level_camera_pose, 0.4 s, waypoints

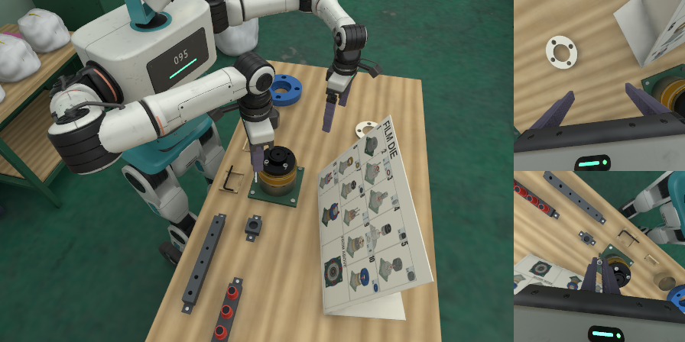R -16 609 496, 0 100 0, -24 0 97, 11. L 228 696 761, 0 100 0, -50 0 -87, 124. Base. Camera 824, -2 79 61, 100 3 0
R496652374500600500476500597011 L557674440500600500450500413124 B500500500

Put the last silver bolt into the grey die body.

R518645402501600499448501586000
